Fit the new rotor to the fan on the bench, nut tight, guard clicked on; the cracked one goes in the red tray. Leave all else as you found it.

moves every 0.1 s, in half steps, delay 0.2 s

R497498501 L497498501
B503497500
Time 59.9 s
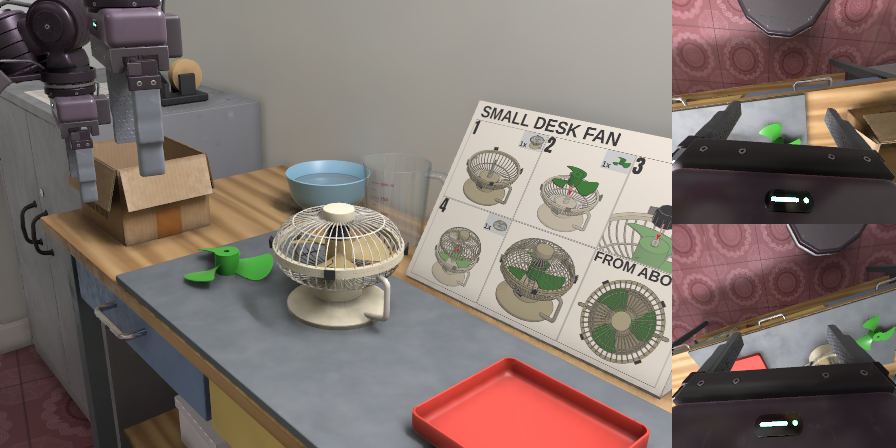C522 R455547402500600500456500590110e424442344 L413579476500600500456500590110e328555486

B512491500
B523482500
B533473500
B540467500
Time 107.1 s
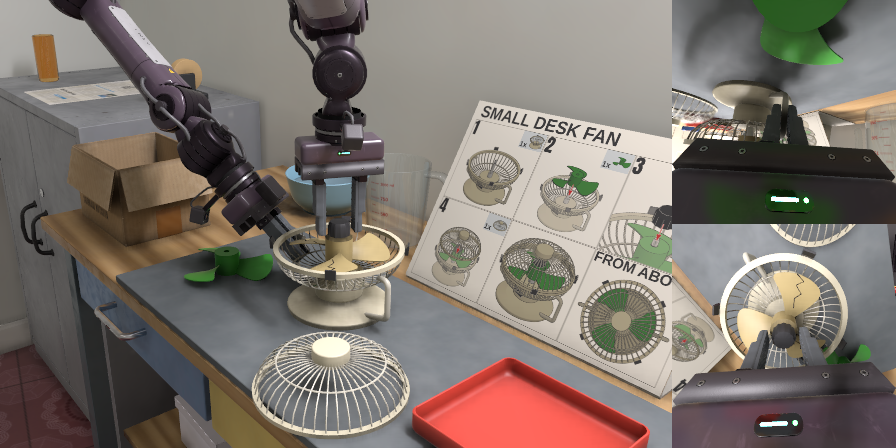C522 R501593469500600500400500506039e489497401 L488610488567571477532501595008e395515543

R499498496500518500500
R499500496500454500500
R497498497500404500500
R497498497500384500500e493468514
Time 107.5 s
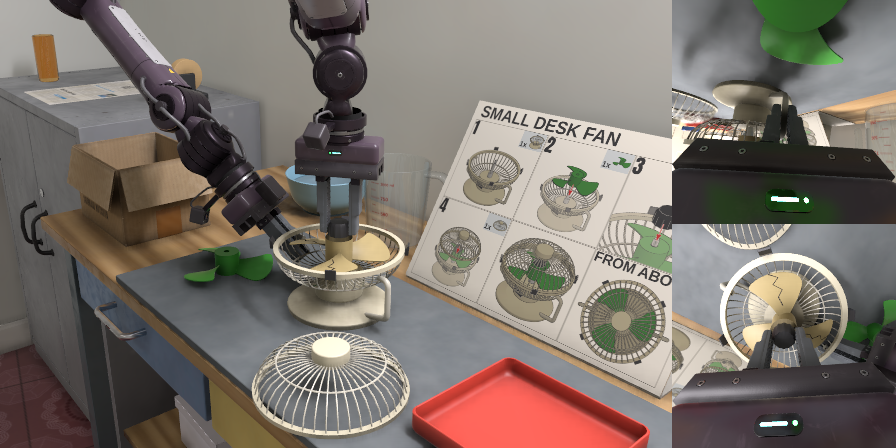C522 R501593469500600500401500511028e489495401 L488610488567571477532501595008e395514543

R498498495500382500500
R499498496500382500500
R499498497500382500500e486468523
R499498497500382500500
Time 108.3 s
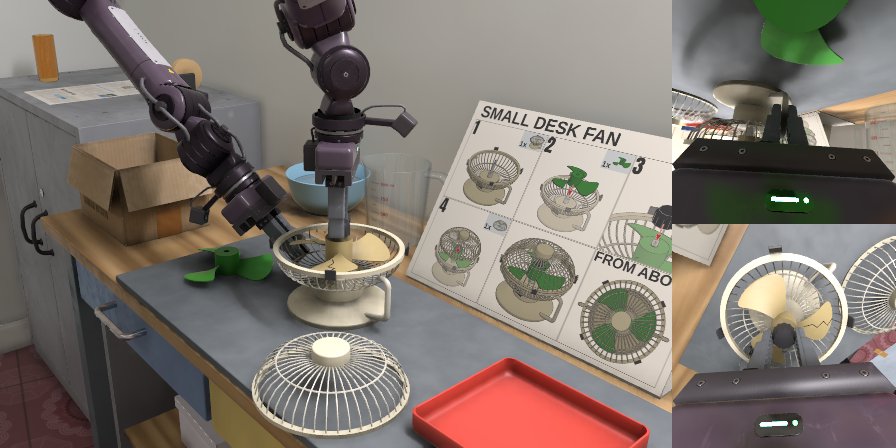C522 R501592469500600500510500400028e485482406 L488610488567571477532501595008e395515543

R501498498500382500500e498504506
R500498500500382500500e498506506
R500498500500382500500e499504504
R500498500503382499500e498502506
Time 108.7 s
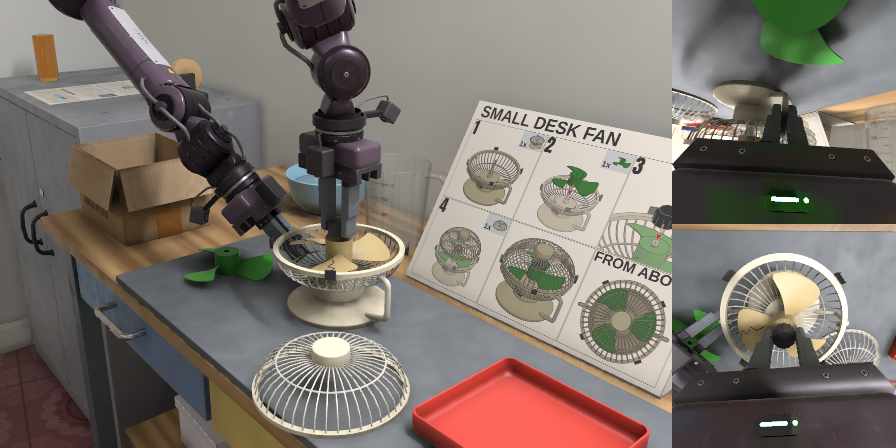C522 R501592469500600499590500455028e485482406 L488610488567571477532501595008e395515543

R498498499502382501500e495496509
R498498499502382501500e498502506
R497498501502382501500e501510503
R497498501502382501500e502510501
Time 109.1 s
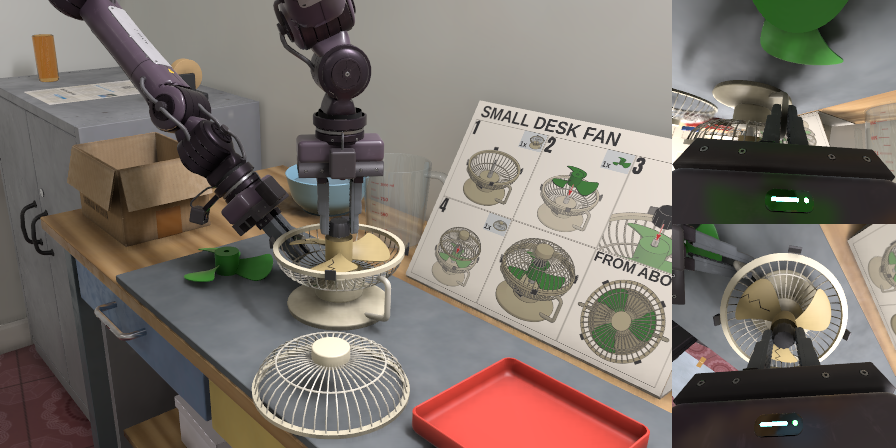C522 R502592469500600499591500542028e485481407 L488610488567571477532501595008e395515543

R496498501502380501500
R496498501502382501500
R496498501502390501500
R496494499500430500500
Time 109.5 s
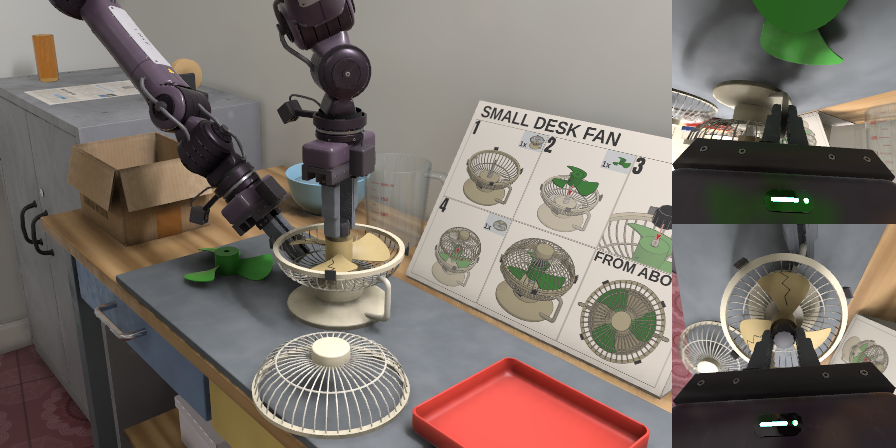C522 R502592469500600500534500594028e483479408 L488610488567571477532501595008e395515543

R496490499
hold
hold
hold
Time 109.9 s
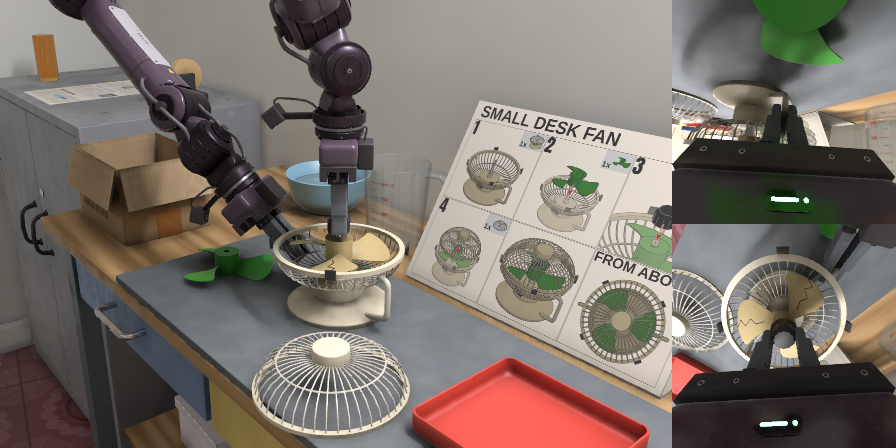C522 R502591469501600500504500600028e482476410 L488610488567571477532501595008e395515543

R496486499502500501500 L499498497503500499532
R499474496502502501500
R517476476500514500500
R532488456499526502500
R550494441500532500500
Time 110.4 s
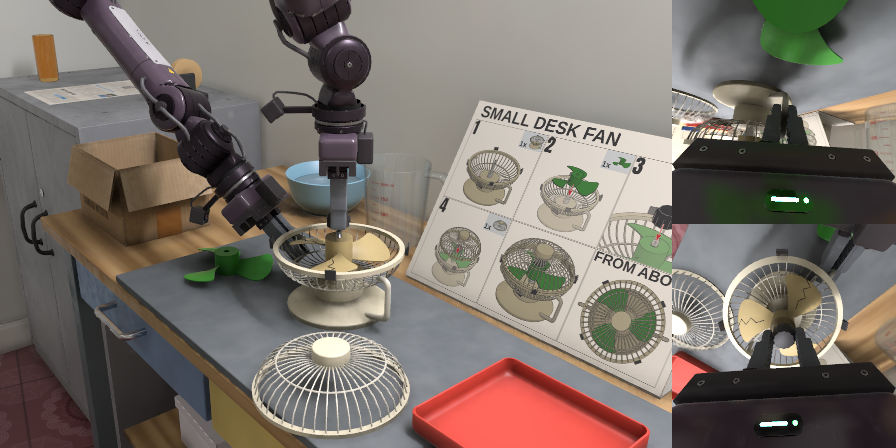C522 R502588469501600500505500600028e482474407 L488610488567571477532501595008e395515543

R562498431500532500500
R567502424500530500500
R567506422500530500500e525524445
R567508422500532500500e526536443
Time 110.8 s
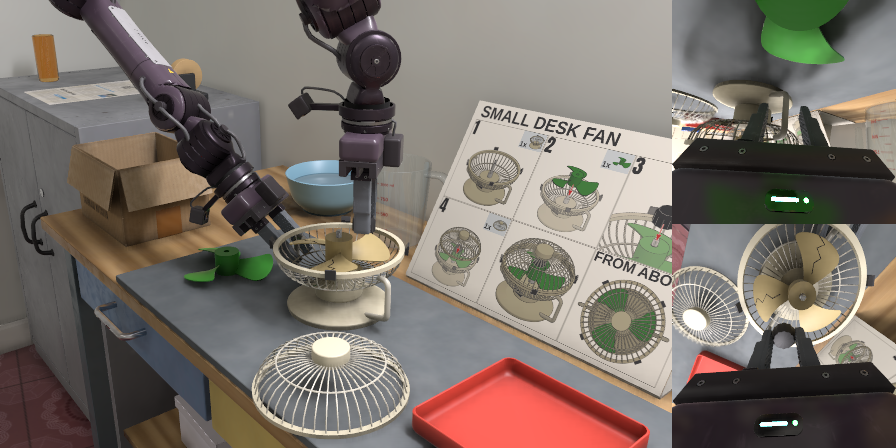C522 R516587453500600500531500595028e487474396 L488610488567571477532500595040e395515543

R566516421500532500500
R560536430501530498500e518548468
R549560443501530498500e515562480
R530582464498530499500e512574502
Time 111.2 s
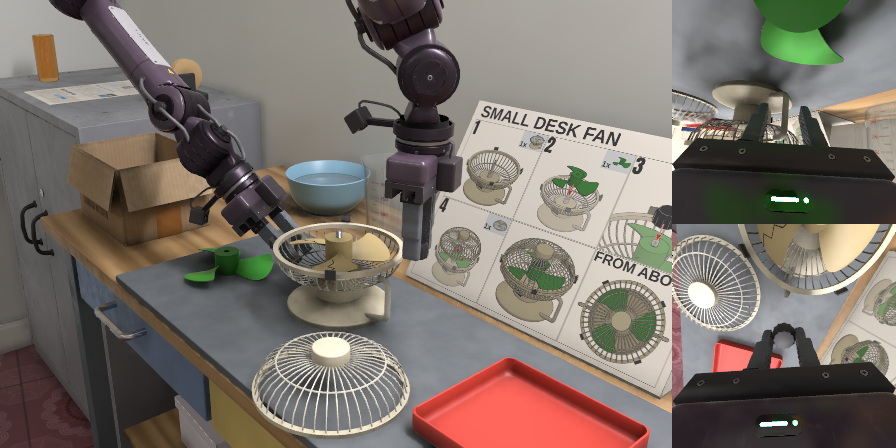C522 R529591439500600500550500587028e492481385 L488610488567571477532500595040e395515543

R512590483498528499500e505576521
R499584496501518498500
R498570499 L498498499
R498552499
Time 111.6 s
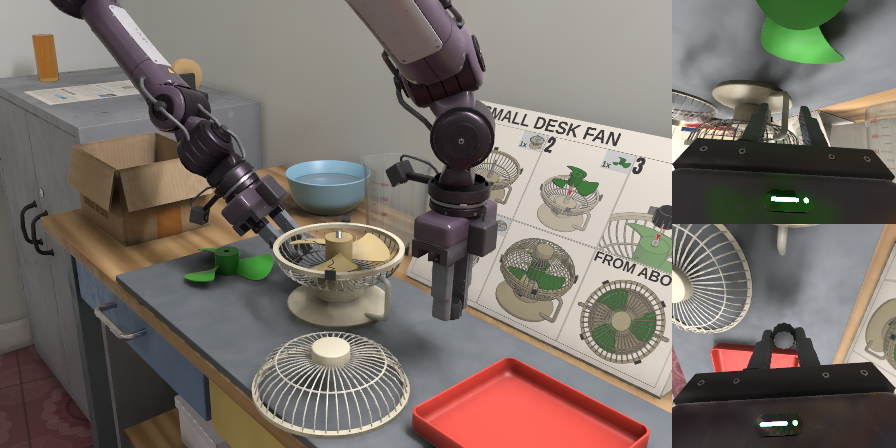C522 R535611432500600500568500574028e493496386 L488611488567571477532500595040e395515543

R496536499
R496520499500500500500
R498508499500500500518
hold
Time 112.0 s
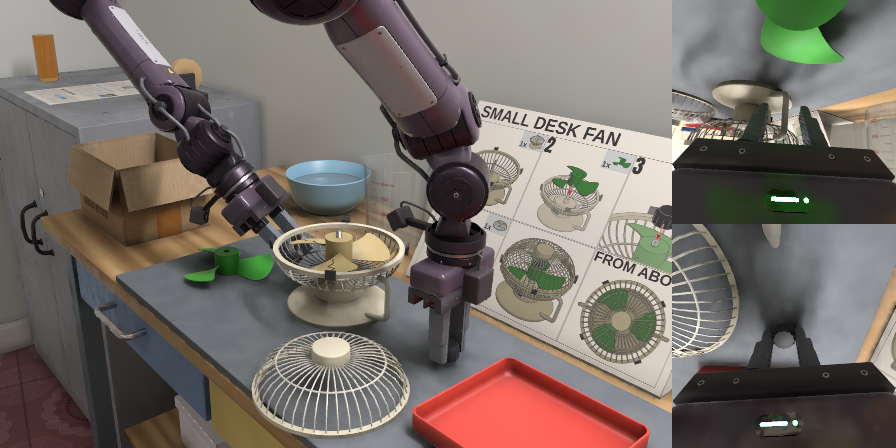C522 R535619433500600500568500573028e492503389 L488610488567571478532500595040e395515543

R498500499
hold
hold
hold
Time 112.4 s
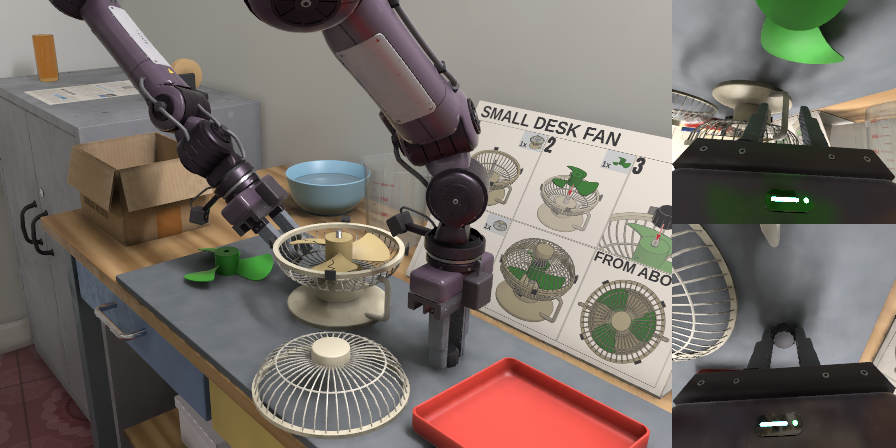C522 R535620433500600500568500573040e492503389 L488610488567571477532500595040e395515543

hold
hold
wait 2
L497498501
hold
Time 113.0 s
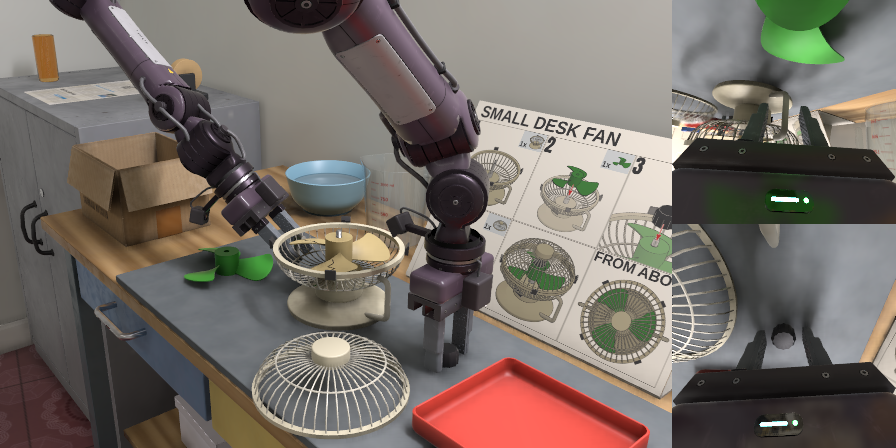C522 R535620433500600500568500573046e492503389 L488610488567571477532500595040e395515543

hold
hold
R496484499 L491490501
R496466499500500500508 L481480506
R495440502 L471470509
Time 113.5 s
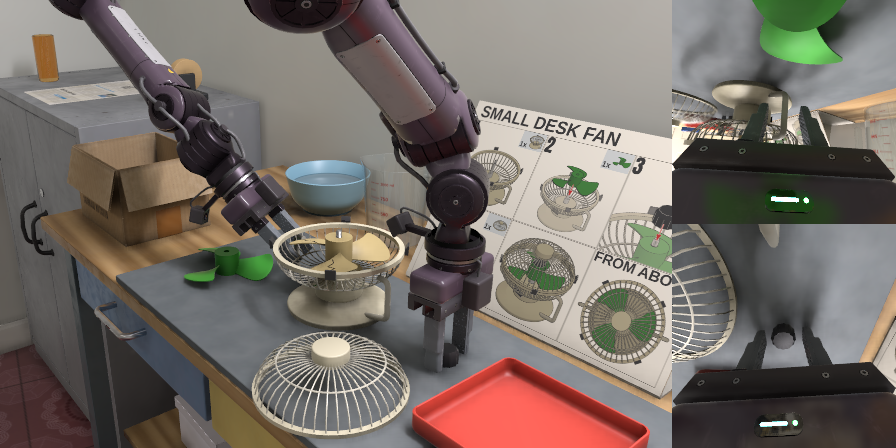C522 R535619433500600500568500573046e492502389 L487610488567571477532500595040e394514544

R489422507 L464466511501500504529
R485408512 L451462519507498523500
R482404515e498450487 L434462526515496548500e507434509
R474410525500492500500 L422472530520494564500e549426494
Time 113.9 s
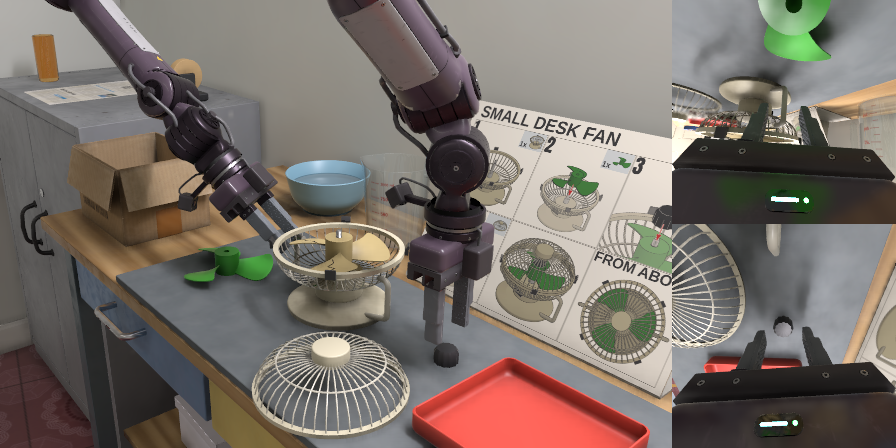C522 R533603434501600500568500573054e493491385 L479603491562576479531501595040e387508547

R463424538500486500500 L414488534523492574500e579440475
R447450556499482502500e493478519 L422506528523492574500e598464462
R434474568499480502500e490488547 L439520517520492564500e601486453
R431494571499480502500 L463518508511494540500
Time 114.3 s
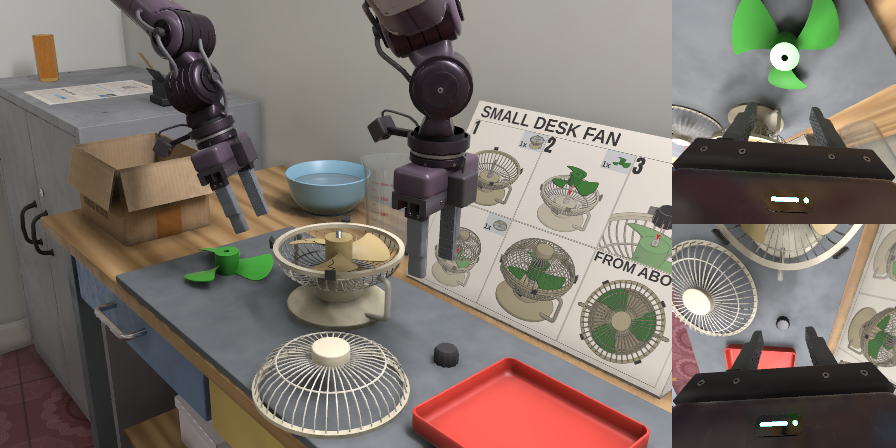C522 R527588441501600500563499578054e492482384 L464599497524597493527501596069e400496543

R429502575500480500500 L486504504505498517500
R428508572500480500500
R432508567500480500500 L497498497
R445506555500482500500
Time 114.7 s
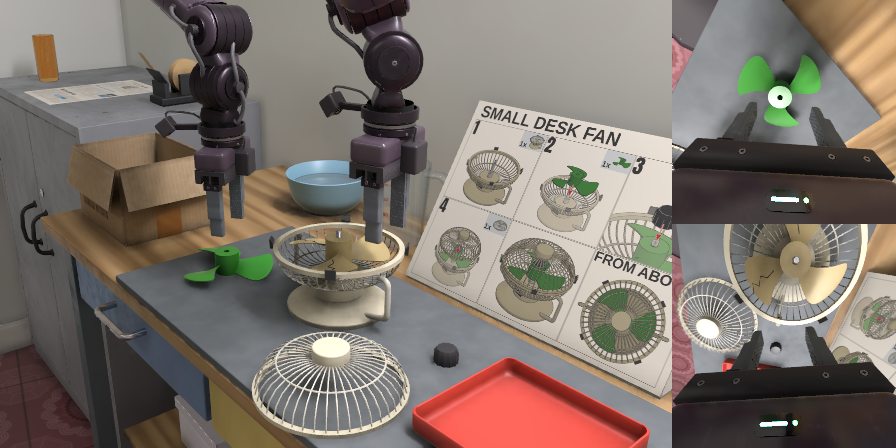C522 R512587457500600500550500587054e489481396 L458602499500600500524500597069e408495539

R460504541500482500500
R479502522502488501500
R492500506
hold
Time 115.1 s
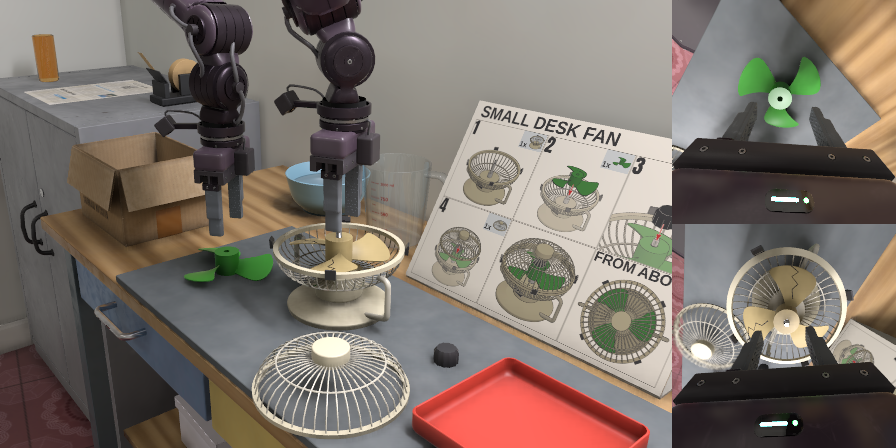C522 R501589469500600500537500593054e486482405 L458602499500600500524500597069e408495539

hold
hold
hold
R499510497 L498514493500500500486
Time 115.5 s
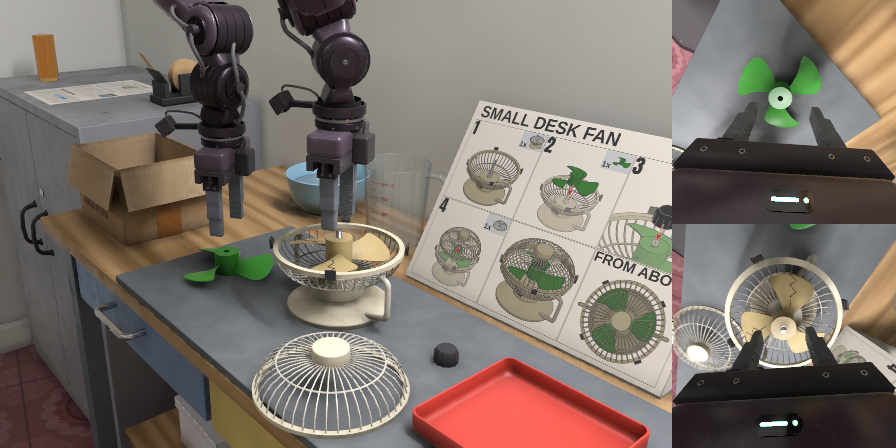C522 R501589469500600500537500593054e486482404 L458602499500600500524500597069e408495539

R499520496 L496530488
R499526496 L495540490
R501524498 L497542497
R499518497 L499536497
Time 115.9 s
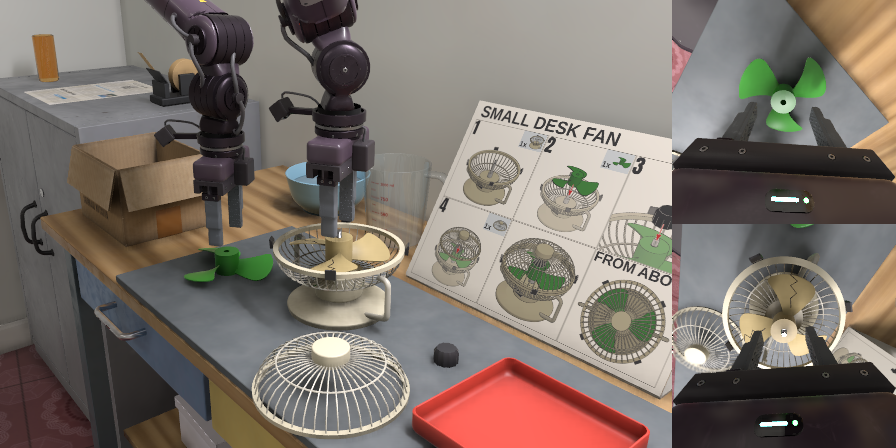C522 R501593469500600500537500593054e486485405 L457609498499600500524500597057e410499538

R497514497 L498526499501500498500
R499508497 L499516497
R499504497
R499502497 L498502499
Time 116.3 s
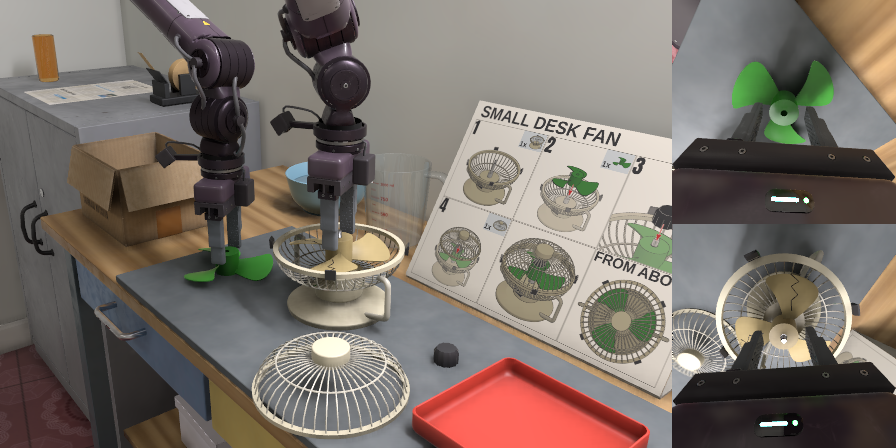C522 R501596469500600500537500593054e486487406 L457615498500600500524500597055e411503537

L498500499
hold
R499498497501500498460 L499498497500500500460
R499498497501500498460 L499498497500500500460
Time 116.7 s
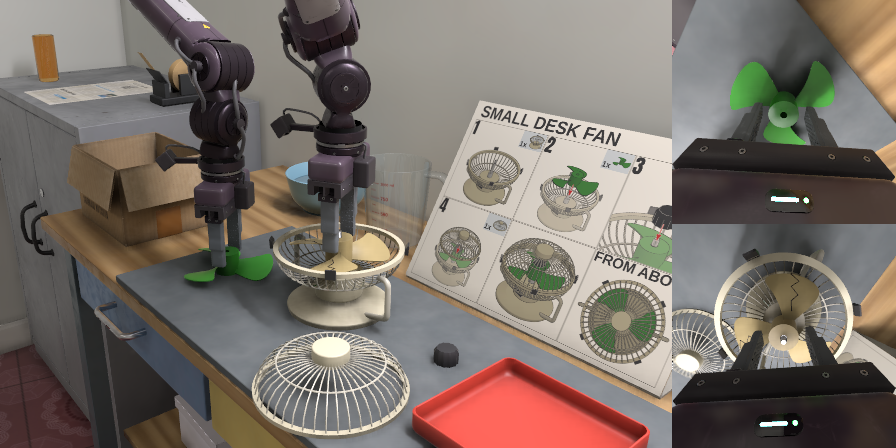C522 R502597469500600500537500593054e486487406 L457615498500600500524500597055e411503537

R499500497500500500460 L499498497500500500460
hold
L499500497500500500460
R497498497500500500460 L498500499500500500462
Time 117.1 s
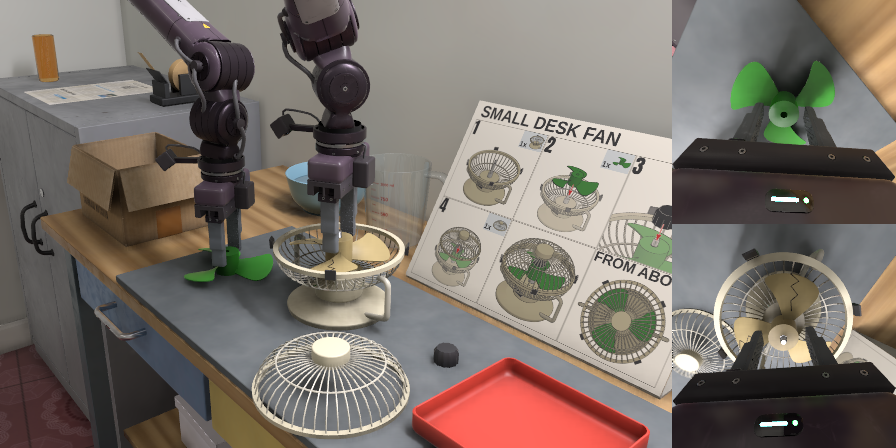C522 R502597469500600500537500593043e486487406 L457615498500600500524500597037e411503537

R497498497500500500490
R499498497500500500490
R499498497500500500490
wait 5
R498484499 L499484497
R498470499 L499468497e502478501
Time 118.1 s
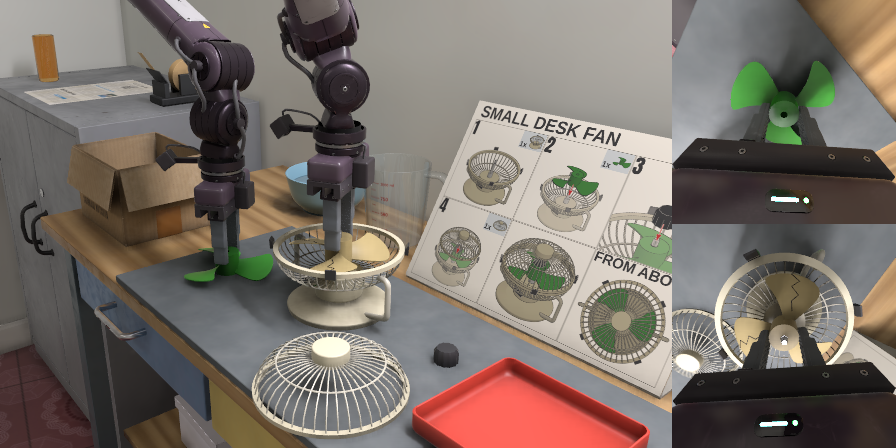C522 R501597469500600500537500593036e486487406 L457615498500600500524500597036e411503537

R499460497 L499454497
R499456497 L499444497
R499452497 L499434497
R500454494500502500500 L501428498
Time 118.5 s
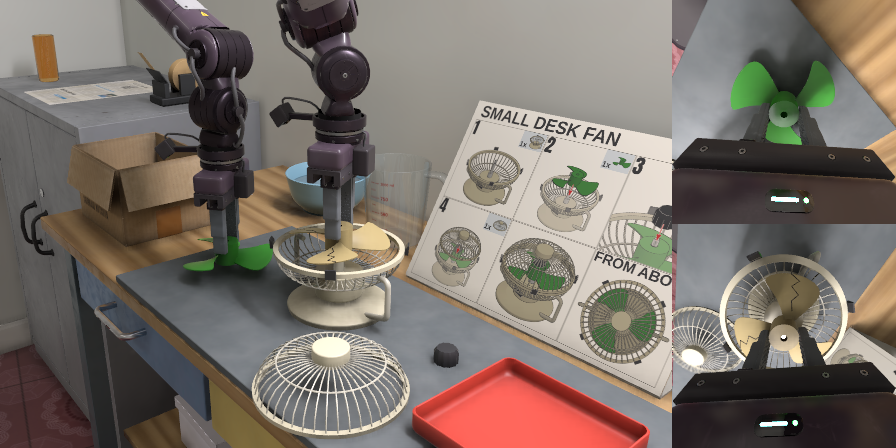C522 R501590469500600500537500593036e486483404 L457608498500600500524500597036e409498539

R516458474500510500500 L501424498
R530464449500520500500 L501424496e494460500
R545478427500526500500 L511428487
R553496415500526500500 L524434479
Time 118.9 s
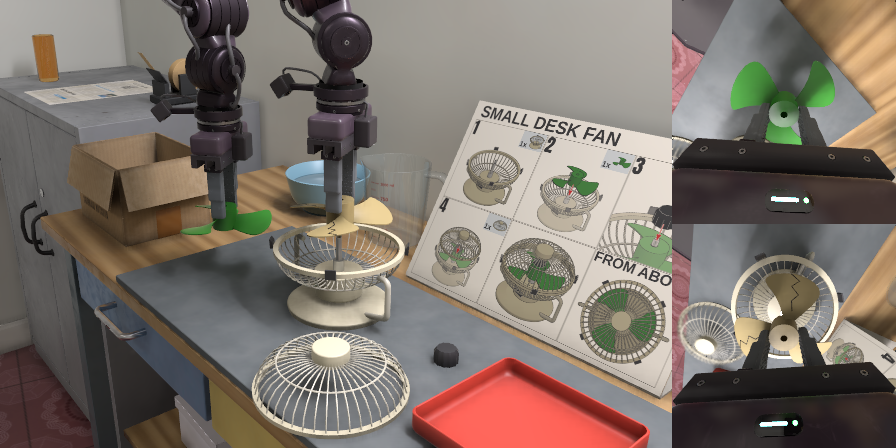C522 R505580464500600500544500590036e487477398 L457590498500600500524500597036e406490540

R556506412500526500500 L540452471e538470471
R556506412500526500500 L553472463e552468459
R554506411500526500500 L559486459e560480451
R554506411500526500500 L561496458e560496449
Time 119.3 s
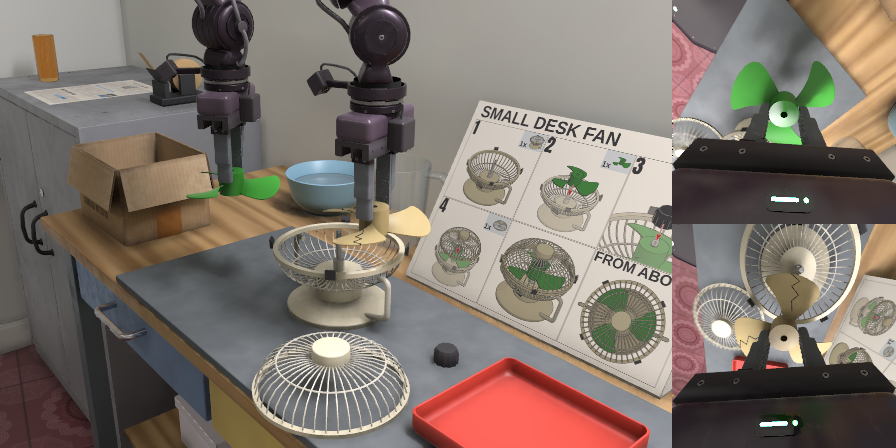C522 R515580448500600500559500581036e491477383 L464580493500600500524500597036e412482535

R554506413500526500500 L561500458
R555508415500526500500 L559502459
R552514417498526499500e504530457 L559502459
R552520417498526499500 L559504459
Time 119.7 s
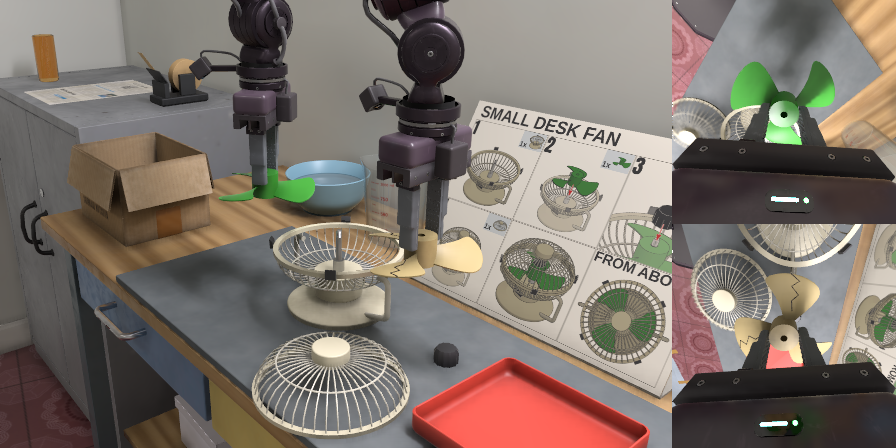C522 R528582429500600500574500567036e492479370 L478579484500600500524500597036e424482524

R550532418498526499500 L559506459
R549540422501524498500 L556508462
R546546429501524498500 L549510468
R539548437500524500500e505552498 L541510474
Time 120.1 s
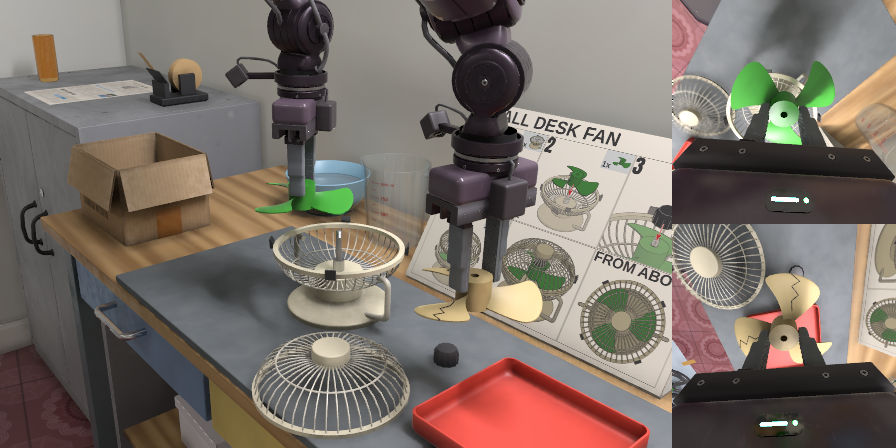C522 R540588411500600500586500551036e492485362 L492581475499600500524500597036e434485511

R530542451498516499500 L531508479
R519532462499508497500 L522508484
R508514482
R500502494
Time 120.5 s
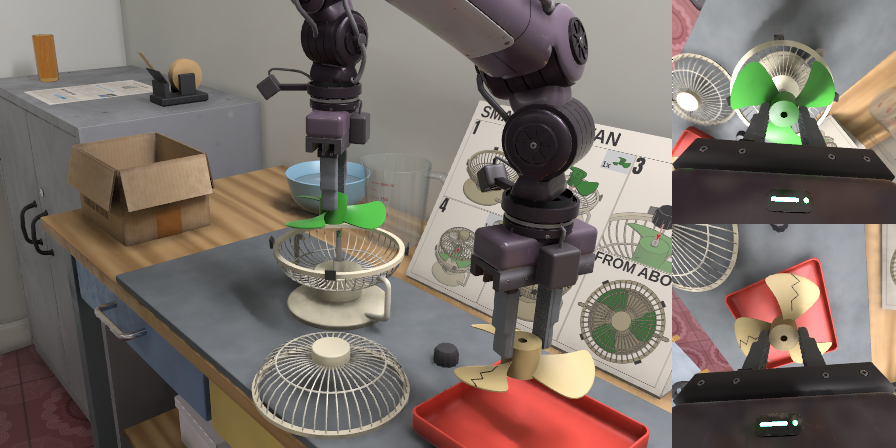C522 R549598398500600500592500539036e493493360 L501583469500600500524500597036e439488502

L496496501
L497498501
hold
hold
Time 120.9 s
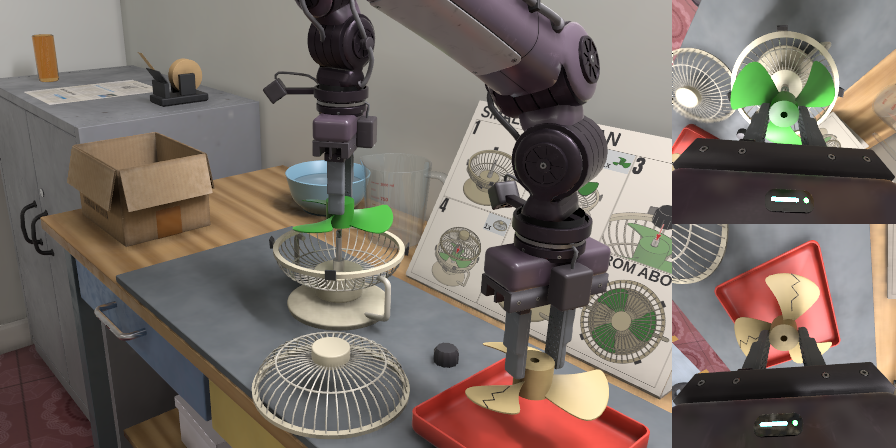C522 R550599396501600500592500538036e493494360 L502583469500600500524500597036e439488502

hold
R495496502
L493498502
hold
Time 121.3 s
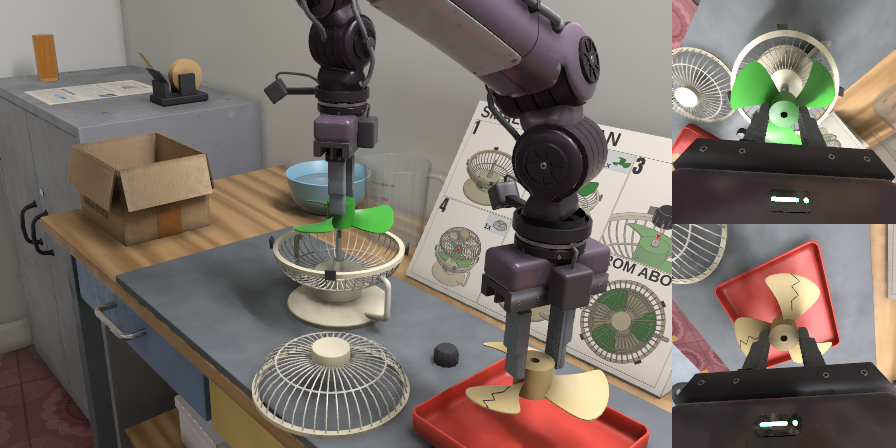C522 R550600396501600500592500538036e493494360 L502583469500600500524500597036e439488501

R497498501
hold
hold
R496514499 L495502502
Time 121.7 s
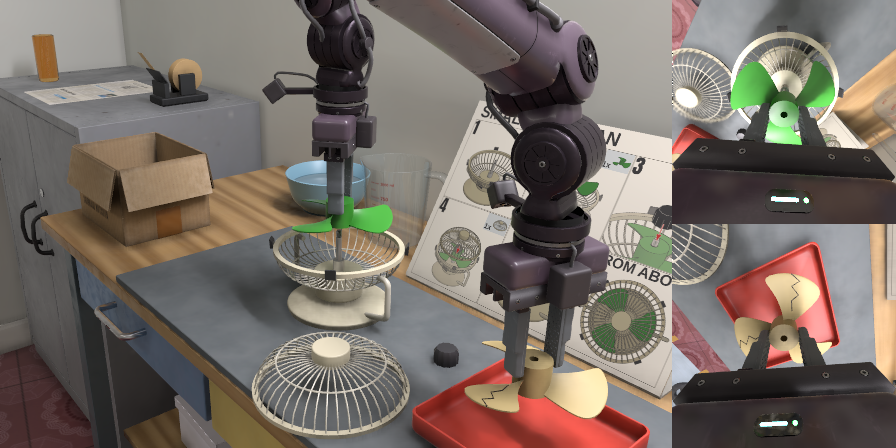C522 R550600396501600500592500538036e493494360 L501583469500600500524500597036e439488502

R496534499 L495506502
R496546499 L495510502
R498548499 L497514501
R498540499 L497512501
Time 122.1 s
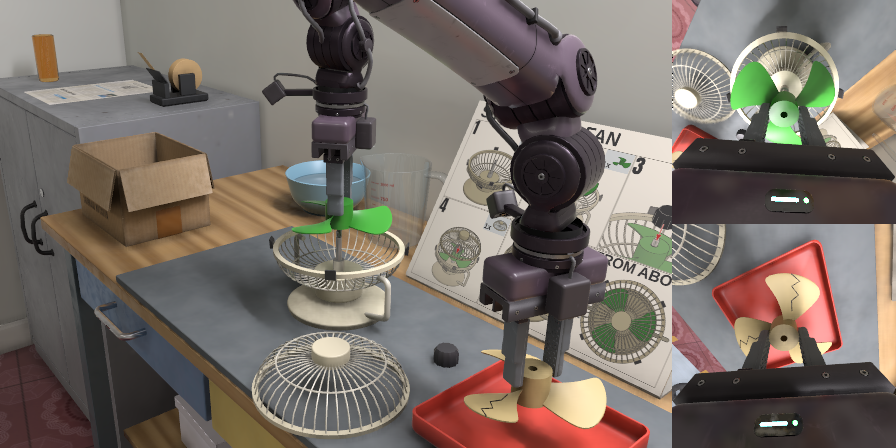C522 R550606396500600500592500538036e493498362 L501585469500600500524500597036e439489502

R496528501 L496508501
R496514501 L496504501
R496506501500500500518
hold
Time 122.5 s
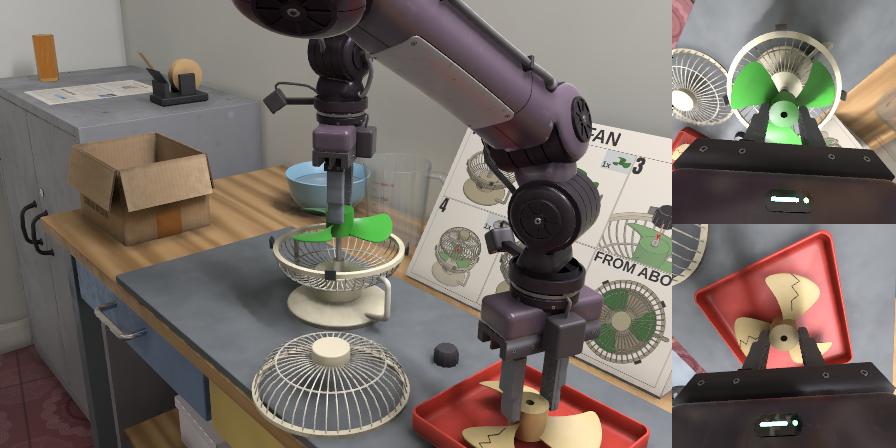C522 R550613396500600500592500538036e493502365 L501587469500600500524500597036e439491502

R496500501
hold
hold
hold
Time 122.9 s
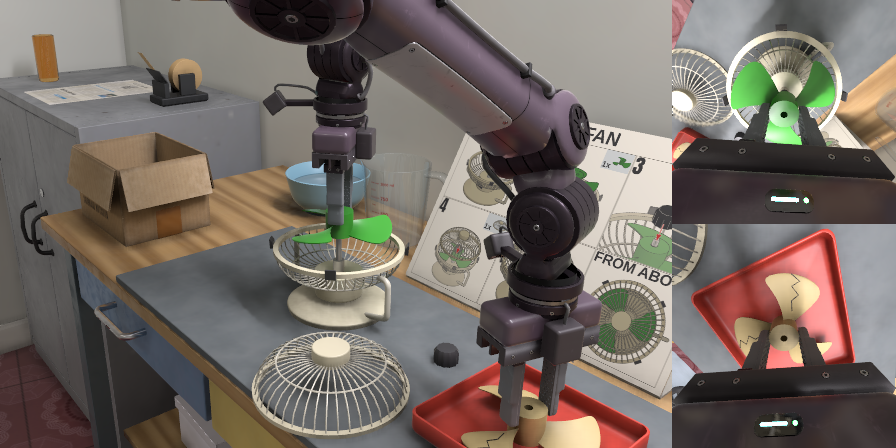C522 R550614396500600500592500538041e493503365 L501587469500600500524500597036e439491502

hold
hold
hold
R497484501 L496508501
R497470503500498500491 L496520501e505510485
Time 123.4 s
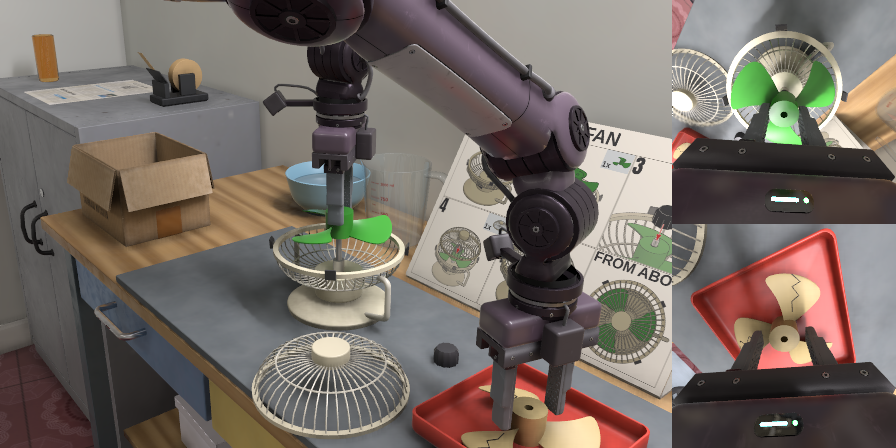C522 R550614396500600500592500538054e493503365 L501587469500600500524500597036e439491502

R492450512500494500500 L496530501
R484436526500488500500 L497532501
R475436555500480500500 L497528501
R464452579500474500500 L496522501
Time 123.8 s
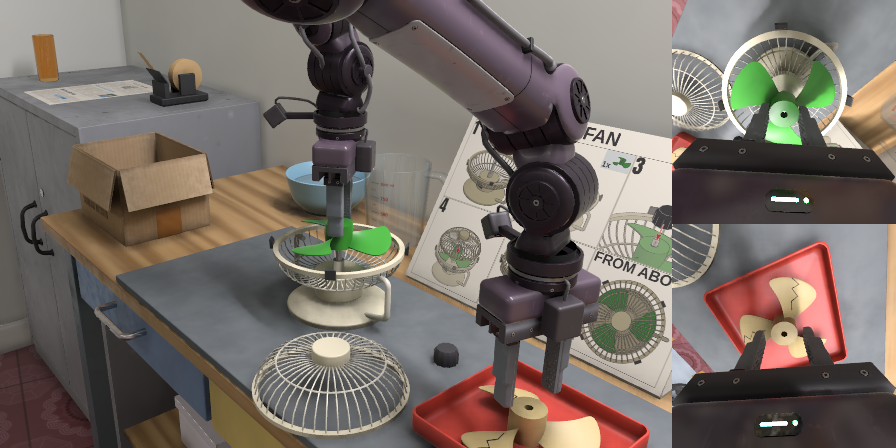C522 R549604399500600500590500543045e493497363 L501593469500600500524500597036e440493500

R457478593500472500500 L496514501
R456502597500472500500 L497508501500500500519
R459526594499472502500
R465540583500474500500 L497502501
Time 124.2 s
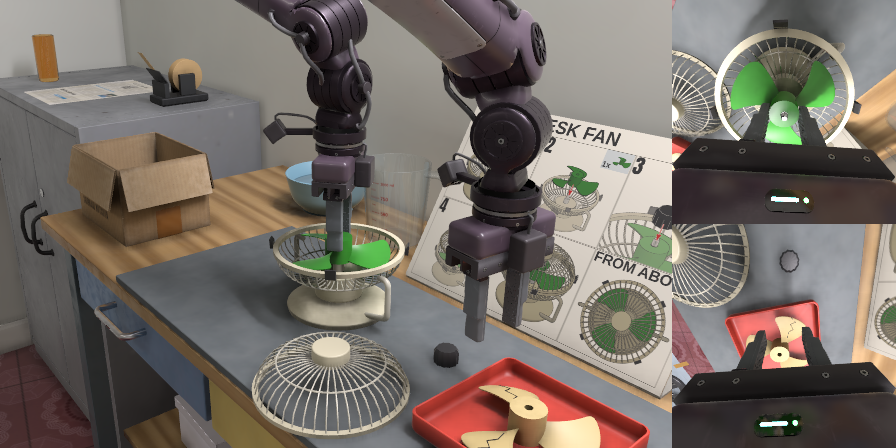C522 R539600421500600500578500562045e494493370 L501597469500600500524500597036e440496500

R472544562500478500500
R480540540500484500500
R489524519
hold
